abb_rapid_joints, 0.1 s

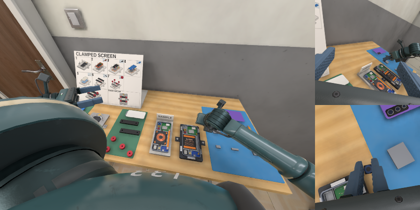R joints 62 13 -81 92 -150 78 67, 531 32 53, 57 12 -81, 21 -98 0, 15. L joints -39 20 74 125 126 -73 132, 258 431 250, 87 -49 -7, -48 -86 17, 110. Torso joints 432. Base. Camera 98 46 513, 61 40 -68, 55 -84 0
T_ROB_R: MoveAbsJ [61.9,13.3,-80.6,92.5,-150.0,77.7,66.8], vmax, fine, tool0;
T_ROB_R: g_MoveTo 14.8;
T_ROB_L: MoveAbsJ [-39.0,20.4,73.5,124.7,126.1,-72.6,131.6], vmax, fine, tool0;
T_ROB_L: g_MoveTo 110.0;
Set_torso [432.0];
Set_base [0.0,0.0,0.0];

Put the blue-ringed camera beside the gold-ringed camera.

T_ROB_R: MoveAbsJ [61.0,8.7,-82.7,92.7,-151.0,77.5,65.9], vmax, fine, tool0;
T_ROB_R: g_MoveTo 12.3;
Set_base [0.0,-0.1,0.0];
